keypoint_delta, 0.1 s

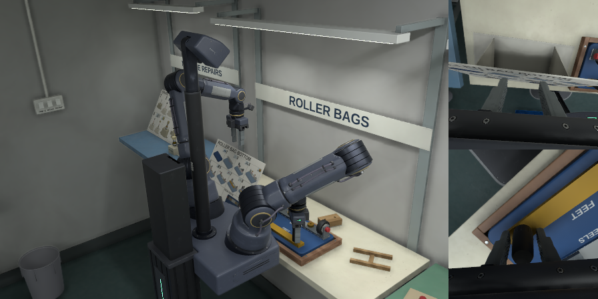R 226 960 1400, 0 100 0, -1 0 100, 39. L 24 733 1854, 0 100 0, 57 0 -82, 47. Base. Camera 1030, -2 38 92, 100 6 0

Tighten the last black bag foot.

R500500500530501509469500491 L500500500 B500500500
